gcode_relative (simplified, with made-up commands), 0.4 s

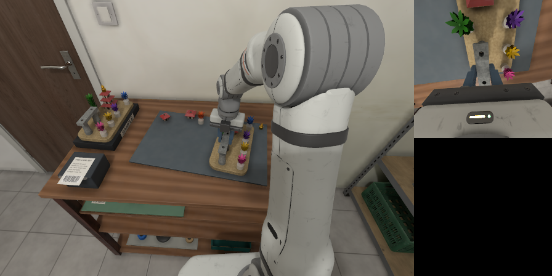R 523 54 119, 0 0 -100, -31 -95 0, 28. Camera 5 146 651, 71 -3 -71, -5 -100 0

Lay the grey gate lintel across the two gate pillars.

G91 G1 X0.4 Y0.0 Z-10.0 A0.0 B0.0 C0.0 S0.0
